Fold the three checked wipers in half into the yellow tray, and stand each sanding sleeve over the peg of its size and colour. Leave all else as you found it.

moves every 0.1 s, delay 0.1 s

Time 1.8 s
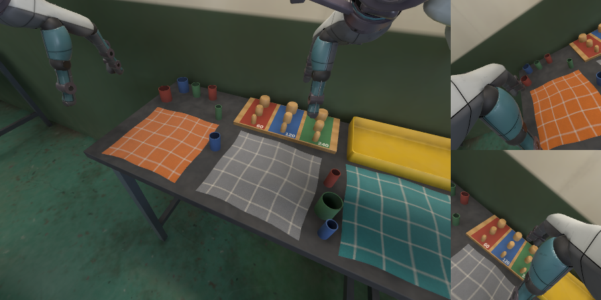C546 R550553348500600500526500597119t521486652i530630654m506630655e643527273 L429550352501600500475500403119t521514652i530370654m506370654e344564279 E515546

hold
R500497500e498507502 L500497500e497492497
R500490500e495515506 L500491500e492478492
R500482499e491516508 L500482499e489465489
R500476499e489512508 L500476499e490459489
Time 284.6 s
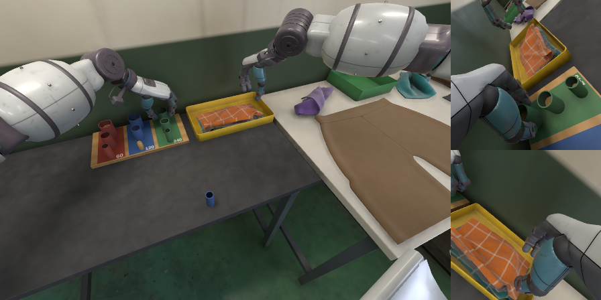C548 R526599413500600500447500585052t521522653i530594654m506594654e639538332 L441615401489597520412500453035t522472653i530418655m505415655e388560274 E468549

Lt500498500i500501500m500501500
Lt500501500i500499500m500499500
hold
Lt500501500i500499500m500499500
Li500499500m500499500
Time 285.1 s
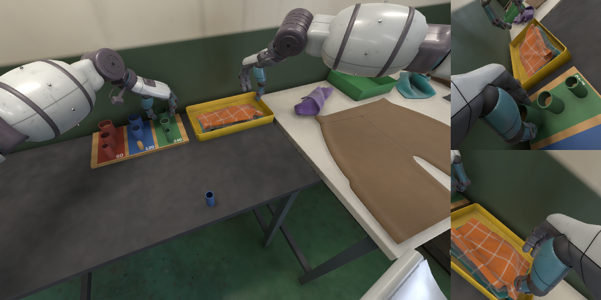C548 R526598413500600500447500585052t521522653i530594654m506594654e639538332 L441615401489597520412500453039t522474654i530416655m505413655e388560274 E468549

Lt500503500i500497500m500497500
Lt500506500i500492500m500493500
Lt500508500i500488500m500491500
Lt500505500
Lt500501500
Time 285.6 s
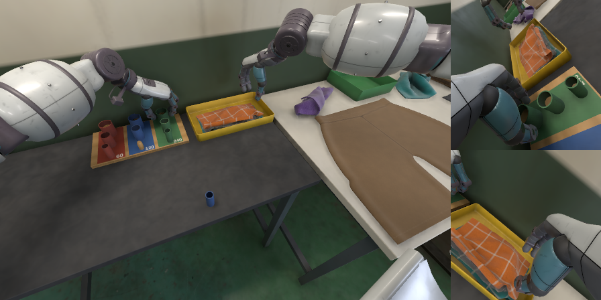C548 R526598413500600500447500585052t521522653i530594654m506594654e639538332 L441615401489597520412500453054t521480654i530407655m505406655e388560274 E468549

hold
Lm500500499
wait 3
L500490500e498492500
L500480500e496486499
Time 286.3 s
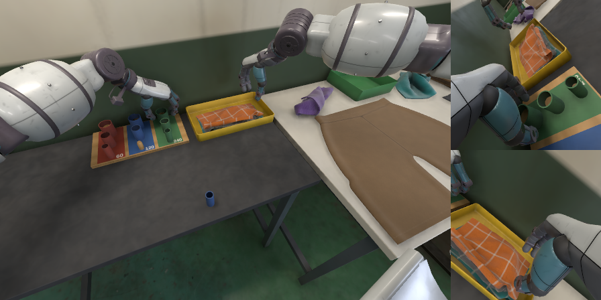C548 R526599413500600500447500585052t521522653i530594654m506594654e639538332 L441615401489597520412500453056t521480654i530404655m505404654e387559274 E468549

L500474500e497485501
L500477500e498488501
L499485500
L499495500
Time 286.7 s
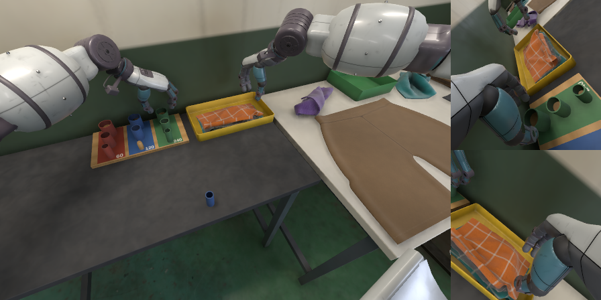C548 R526598413500600500447500585052t521522653i530594654m506594654e639538332 L441604401489597520412500453056t521480654i530404655m505404654e386553274 E468549

hold
hold
L504498492t500498500i500502500m500501500
L508495483500499500500t500495500i500506500m500505500
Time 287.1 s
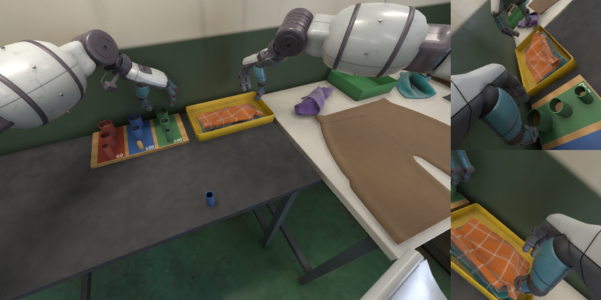C548 R526598413500600500447500585052t521522653i530594654m506594654e639538332 L441604401489597520412500453056t521480654i530404655m505404654e386553273 E468549

L511492474499498499500t500495500
L514490468t500495500i500506500m500505500e482493483
L516492463498499499500t500495500i500504500m500505500e481492481
L519495461498498499500t500498499m500501500e482494481
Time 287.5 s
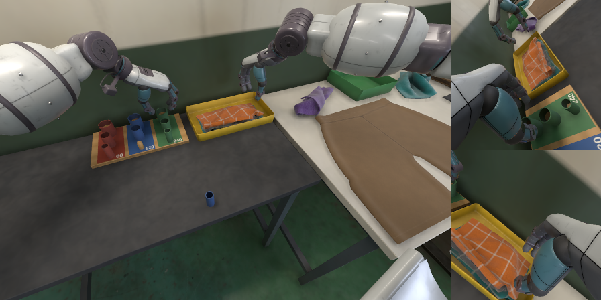C548 R526598413500600500447500585052t521522653i530594654m506594654e639538332 L446601389489598519413500451045t522475654i530410655m505409654e378551266 E468549

L520499460497498498500t500495499i500504499m500502500e484497482
L521499461497499498500t500501500i500501500m501500500
L521499462496499498500t500497500i500502500m500501500
L522501461496499498500t500501500i500499500m500501500
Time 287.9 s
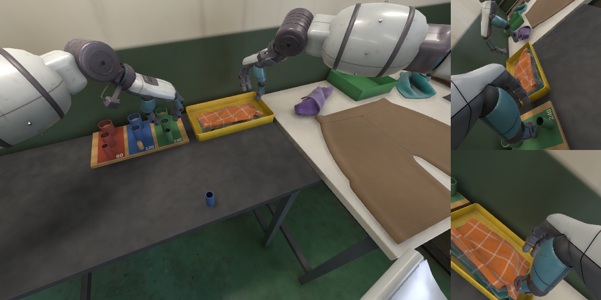C548 R526598413500600500447500585052t521522653i530594654m506594654e639538332 L455600372491598516414500449039t522472653i530414654m506411654e372550259 E468549

L522501462496499498500e491498488
L523501462496499497500t500501500e492497489
L524500463496499497500e494499491
L524502463496499498500e495500493
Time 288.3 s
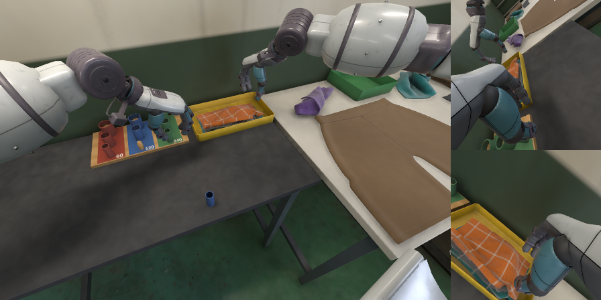C548 R526599413500600500447500585052t521522653i530594654m506594654e639538332 L465601356493599511415500447039t522472653i530413654m506412654e368549254 E468549

L524502463496499498500e496501494
L524502463497499498500e496501494
L524502463497499498500
L524503463496499498500
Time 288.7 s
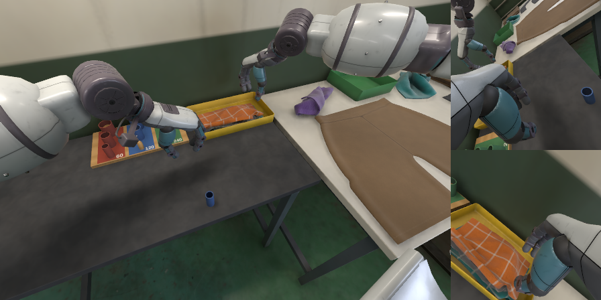C548 R526598413500600500447500585052t521522653i530594654m506594654e639538332 L476601340496600507416500445039t522472653i530413654m506412654e367550251 E468549

L524503463496499498500
L523504464496499498500e499503498
L520507468497500498500
L517510473498500498500
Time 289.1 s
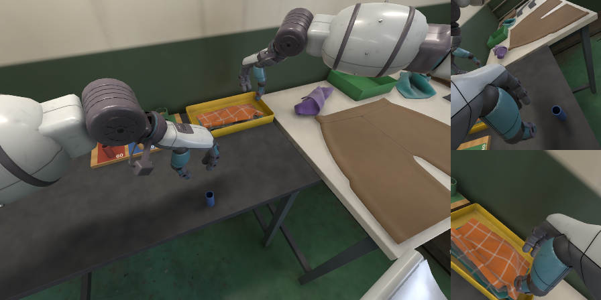C548 R526598413500600500447500585052t521522653i530594654m506594654e639538332 L486603324498600502417500444039t522472653i530413654m506412654e367552250 E468549

L513512479498500499500
L509509486498500499500
L505505493
hold
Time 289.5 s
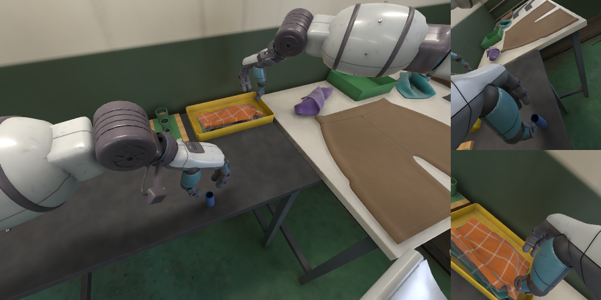C548 R526599413500600500447500585052t521522653i530594654m506594654e639538332 L491607316500600500417500444039t522472653i530413654m506412654e367556250 E468549

hold
L500500500
L500501500
L500504500
L500508500
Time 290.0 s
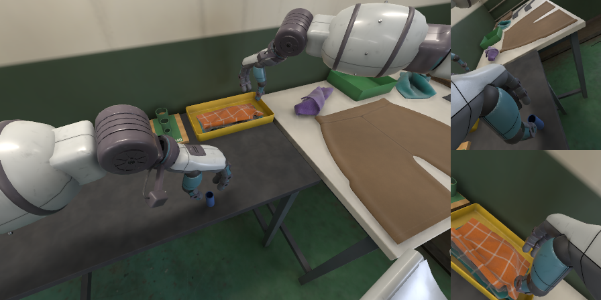C548 R526598413500600500447500585052t521522653i530594654m506594654e639538332 L491608316500600500417500444039t522472653i530413654m506412654e367556250 E468549

L500513500
L500517500
L500519500e500507498
L500519500e500507498
